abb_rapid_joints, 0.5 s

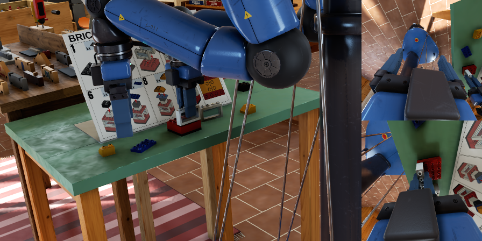R joints -27 -12 113 0 -101 -43, 326 -88 59, 0 0 -100, 94 -33 0, 15. L joints 5 -29 142 0 -113 35, 244 230 154, 0 0 -100, 64 -77 0, 94. Torso joints 717. Base. Camera -377 880 460, 57 -75 -34, -82 -57 -10
T_ROB_R: MoveAbsJ [-27.4,-12.4,113.2,0.1,-100.6,-43.4], vmax, fine, tool0;
T_ROB_R: g_MoveTo 14.6;
T_ROB_L: MoveAbsJ [5.1,-28.7,142.0,0.1,-113.3,34.9], vmax, fine, tool0;
T_ROB_L: g_MoveTo 94.0;
Set_torso [717.4];
Set_base [0.0,0.0,0.0];

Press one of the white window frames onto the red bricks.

T_ROB_R: MoveAbsJ [-27.2,-12.2,110.3,0.2,-98.1,-43.5], vmax, fine, tool0;
T_ROB_R: g_MoveTo 0.0;
T_ROB_L: MoveAbsJ [5.1,-28.3,141.8,0.1,-113.6,35.0], vmax, fine, tool0;
